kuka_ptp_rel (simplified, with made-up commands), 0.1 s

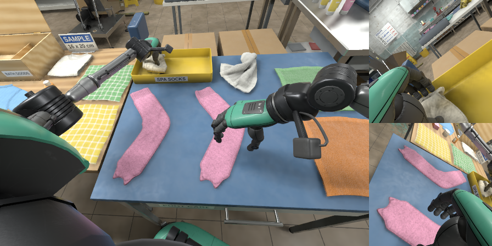R joints 80 34 -79 114 87 -61 -19, 385 55 901, 0 0 -100, -7 100 0, 62, tips 15 8 124, 21 85 125, 4 85 125, -12 85 122, -28 89 109. L joints 50 51 -36 65 20 -36 47, 707 513 847, 37 17 -91, -83 -38 -41, 45, tips 15 -17 125, 21 -76 125, 4 -76 125, -12 -77 122, -28 -78 109. Torso joints 228. Base. Head 29 45. Camera 148 39 1271, 51 34 -79, 47 -88 -7

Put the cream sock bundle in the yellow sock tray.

R: PTP_REL {A1 0.06, A2 -0.95, A3 -0.29, A4 0.29, A5 -0.93, A6 0.11, A7 1.41}
R: GRIP(51.4)
R: SET_little({little_x 0.1, little_y -3.9, little_z 0.2})
L: PTP_REL {A1 -0.01, A2 0.64, A3 0.23, A4 1.23, A5 0.49, A6 -0.92, A7 -0.15}
L: GRIP(45.8)
